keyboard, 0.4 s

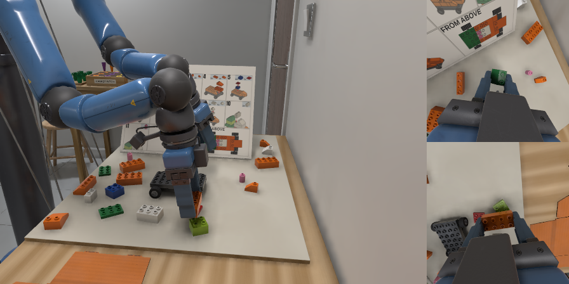R -40 327 521, 14 99 -2, -10 0 -100, 63. L -15 303 778, 35 91 24, 68 -7 -73, 31. Base. Camera 396, 1 36 93, 100 -1 0

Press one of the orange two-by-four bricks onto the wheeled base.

R> x10 L> a13 f35 w17 i5 e4 x31
